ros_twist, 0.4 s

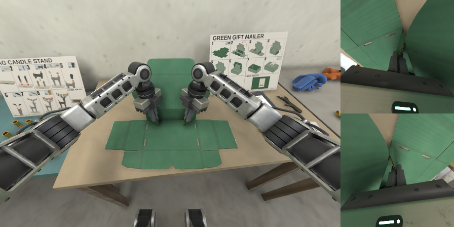R 471 -76 52, -16 16 -97, -81 -58 4, 3. L 470 68 52, -15 -16 -97, 82 -57 -3, 3. Base. Head 0 49. Camera 118 0 484, 66 0 -75, 0 -100 0

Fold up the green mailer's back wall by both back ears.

right_twist: {linear: {x: -0.029, y: -0.042, z: 0.005}, angular: {x: -0.25, y: -0.32, z: 1.20}}
right_gripper: {position: 0.000}
left_twist: {linear: {x: -0.032, y: 0.042, z: 0.005}, angular: {x: 0.25, y: -0.28, z: -1.22}}
left_gripper: {position: 0.000}
cmd_vel: {linear: {x: 0.000, y: 0.000}, angular: {z: 0.000}}
head: {pan: 0.00, tilt: 0.00}
